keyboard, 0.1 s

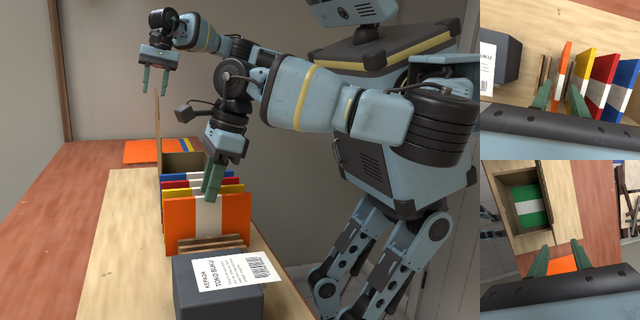R -252 120 1070, -12 95 -28, -95 -19 -26, 41. L -51 251 613, -25 97 -7, -26 0 97, 34. Base. Camera 385, 1 29 96, 100 -3 0

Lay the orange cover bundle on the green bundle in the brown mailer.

L> f5
